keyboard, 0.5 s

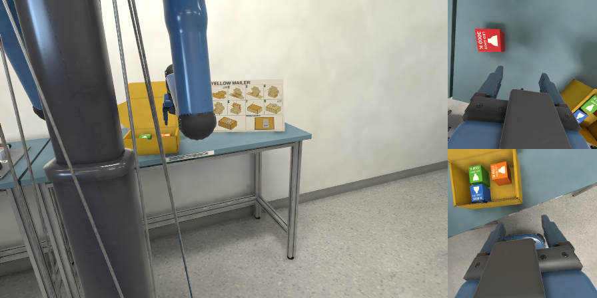R -201 281 1118, -14 87 48, 98 6 17, 78. L -658 332 1251, -14 97 21, 89 3 46, 78. Base. Camera 1302, -1 34 94, 100 4 0

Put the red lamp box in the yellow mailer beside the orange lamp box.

L> a104 f10 w9 i1 q9 l1
